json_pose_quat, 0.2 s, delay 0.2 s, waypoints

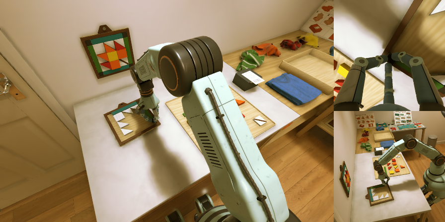R 496 38 47, -24 -5 -97, 96 15 -24, 14, tips 0 -13 144, 15 6 146, -15 6 146. Base. Camera 45 177 664, 58 -27 -77, -43 -90 0
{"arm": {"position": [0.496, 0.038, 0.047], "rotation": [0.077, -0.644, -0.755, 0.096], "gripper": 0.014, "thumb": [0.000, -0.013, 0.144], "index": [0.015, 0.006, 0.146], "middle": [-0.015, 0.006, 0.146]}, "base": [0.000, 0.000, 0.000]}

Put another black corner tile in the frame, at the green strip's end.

{"arm": {"position": [0.494, 0.042, 0.042], "gripper": 0.000, "thumb": [0.000, -0.012, 0.145], "index": [0.007, 0.004, 0.143], "middle": [-0.007, 0.004, 0.143]}}
